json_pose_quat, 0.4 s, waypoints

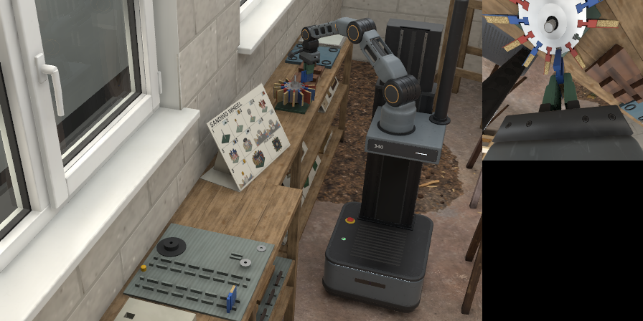R -283 -472 170, 0 -1 -100, -62 -78 1, 9. Base. Camera 2514 188 1437, -80 -29 -53, -34 94 0
{"arm": {"position": [-0.283, -0.472, 0.170], "rotation": [0.005, 0.944, -0.329, 0.003], "gripper": 0.009}, "base": [0.000, 0.000, 0.000]}

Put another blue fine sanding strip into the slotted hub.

{"arm": {"position": [-0.281, -0.471, 0.130], "rotation": [0.005, 0.941, -0.337, 0.003], "gripper": 0.000}}
